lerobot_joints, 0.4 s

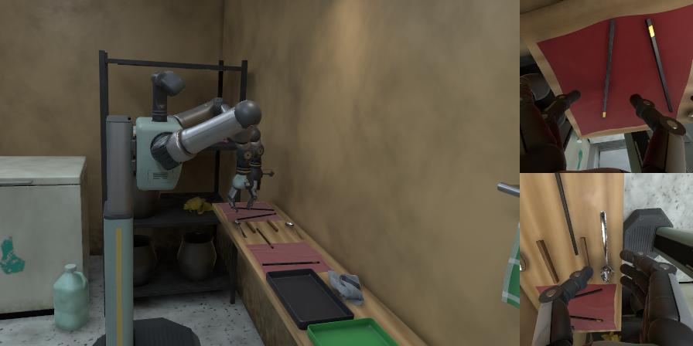R joints 127 35 -122 133 -63 16 3, 389 -154 113, -1 0 -100, -100 -2 1, 40, tips 0 -29 145, 23 28 147, 0 28 147, -23 28 147. L joints 115 25 -123 103 -64 18 -121, 527 135 74, 0 0 -100, -28 -96 0, 74, tips 0 45 144, 23 -102 129, 0 -47 147, -23 -102 129. Torso joints 707. Base. Camera -91 -1903 691, 29 93 -23, 96 -29 6
{"right_j1.pos": 127.4, "right_j2.pos": 34.6, "right_j3.pos": -121.8, "right_j4.pos": 133.4, "right_j5.pos": -62.9, "right_j6.pos": 16.4, "right_j7.pos": 2.9, "right_grip.pos": 31, "right_thumb_x.pos": 0.0, "right_thumb_y.pos": -29.0, "right_thumb_z.pos": 144.9, "right_index_x.pos": 23.0, "right_index_y.pos": 28.4, "right_index_z.pos": 146.9, "right_middle_x.pos": 0.0, "right_middle_y.pos": 28.4, "right_middle_z.pos": 146.9, "right_ring_x.pos": -23.0, "right_ring_y.pos": 28.4, "right_ring_z.pos": 146.9, "left_j1.pos": 115.2, "left_j2.pos": 24.7, "left_j3.pos": -122.7, "left_j4.pos": 102.6, "left_j5.pos": -64.0, "left_j6.pos": 17.5, "left_j7.pos": -121.0, "left_grip.pos": 59, "left_thumb_x.pos": 0.0, "left_thumb_y.pos": 45.1, "left_thumb_z.pos": 143.9, "left_index_x.pos": 23.0, "left_index_y.pos": -102.5, "left_index_z.pos": 128.9, "left_middle_x.pos": 0.0, "left_middle_y.pos": -46.8, "left_middle_z.pos": 146.8, "left_ring_x.pos": -23.0, "left_ring_y.pos": -102.5, "left_ring_z.pos": 128.9, "t1.pos": 707.4, "forward.pos": 0.0, "left.pos": 0.0, "turn_left.pos": 0.0}

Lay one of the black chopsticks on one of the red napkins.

{"right_j1.pos": 127.4, "right_j2.pos": 34.6, "right_j3.pos": -121.8, "right_j4.pos": 133.4, "right_j5.pos": -62.9, "right_j6.pos": 16.4, "right_j7.pos": 2.9, "right_grip.pos": 32, "right_thumb_x.pos": 0.0, "right_thumb_y.pos": -29.8, "right_thumb_z.pos": 145.6, "right_index_x.pos": 23.0, "right_index_y.pos": 28.4, "right_index_z.pos": 147.0, "right_middle_x.pos": 0.0, "right_middle_y.pos": 28.4, "right_middle_z.pos": 147.0, "right_ring_x.pos": -23.0, "right_ring_y.pos": 28.4, "right_ring_z.pos": 147.0, "left_j1.pos": 113.8, "left_j2.pos": 24.7, "left_j3.pos": -123.2, "left_j4.pos": 102.4, "left_j5.pos": -63.1, "left_j6.pos": 16.1, "left_j7.pos": -121.0, "left_grip.pos": 49, "left_thumb_x.pos": 0.0, "left_thumb_y.pos": 40.0, "left_thumb_z.pos": 137.5, "left_index_x.pos": 23.0, "left_index_y.pos": -103.1, "left_index_z.pos": 129.0, "left_middle_x.pos": 0.0, "left_middle_y.pos": -38.5, "left_middle_z.pos": 139.6, "left_ring_x.pos": -23.0, "left_ring_y.pos": -103.1, "left_ring_z.pos": 129.0, "t1.pos": 707.4, "forward.pos": 0.0, "left.pos": 0.0, "turn_left.pos": 0.0}
